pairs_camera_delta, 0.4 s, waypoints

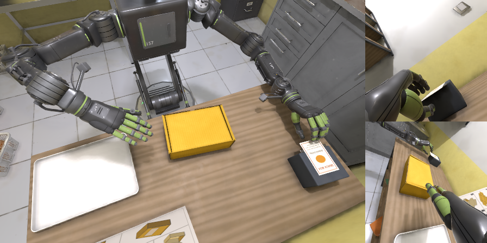R -200 20 551, 4 47 88, 97 18 -14, 30, tips 56 104 75, 27 143 97, 4 153 102, -18 145 98, -40 124 85. L 452 54 595, 22 97 7, -14 -4 99, 33, tips 15 -23 124, 21 -71 125, 4 -71 125, -12 -71 122, -28 -74 109. Base. Camera 1447, 1 -46 -89

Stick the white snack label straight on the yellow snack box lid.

R: position x=+0 y=+1 z=+0 rotation rx=+0.0 ry=+0.1 rz=+0.0 grip=+1 thumb thumb_x=-1 thumb_y=+1 thumb_z=-1 index index_x=+0 index_y=+0 index_z=+0 middle middle_x=+0 middle_y=+0 middle_z=+0 ring ring_x=+0 ring_y=-1 ring_z=+0 little little_x=+0 little_y=+1 little_z=-1 | L: position x=+3 y=+19 z=-10 rotation rx=+0.1 ry=+0.0 rz=+0.0 grip=-1 thumb thumb_x=+0 thumb_y=+0 thumb_z=+0 index index_x=+0 index_y=+0 index_z=+0 middle middle_x=+0 middle_y=+0 middle_z=+0 little little_x=+0 little_y=+0 little_z=+0 | base forward=+0 left=+0 turn_left=+0.0
